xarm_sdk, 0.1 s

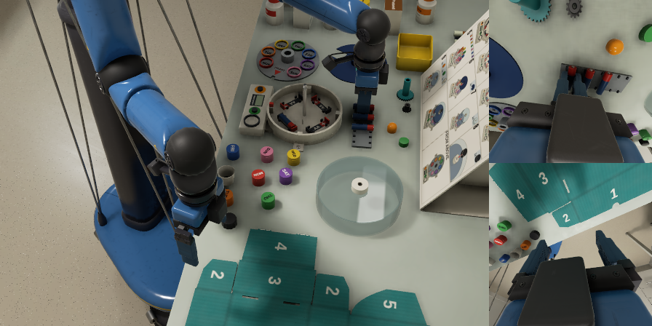R 411 -442 144, 0 0 -100, 0 -100 0, 94. L 518 116 22, 0 0 -100, 30 -95 0, 13. Base. Camera 830 -1006 1113, -33 58 -75, 89 45 -5
right.set_servo_cartesian([411.5, -441.7, 144.0, 180.0, 0.0, 0.0])
right.set_gripper_position(850)
left.set_servo_cartesian([518.4, 116.4, 22.0, -180.0, 0.1, 17.5])
left.set_gripper_position(117)
base.move(0.0, 0.0, 0.0)

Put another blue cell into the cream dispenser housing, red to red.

right.set_servo_cartesian([411.5, -441.8, 144.0, 180.0, 0.0, 0.0])
left.set_servo_cartesian([518.4, 116.4, 27.6, -180.0, 0.1, 17.5])
left.set_gripper_position(81)
base.move(-0.1, 0.0, 0.0)
